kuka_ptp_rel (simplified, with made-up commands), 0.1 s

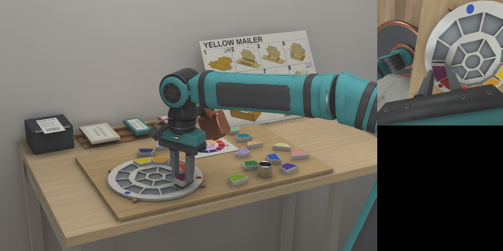R joints -53 -21 118 0 84 93, 286 302 51, 0 0 -100, 64 77 0, 31. Camera -981 401 667, 93 -8 -36, -9 -100 0

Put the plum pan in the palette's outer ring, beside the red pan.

PTP_REL {A1 -0.04, A2 0.02, A3 0.29, A4 0.00, A5 -0.31, A6 0.04}
GRIP(0.6)
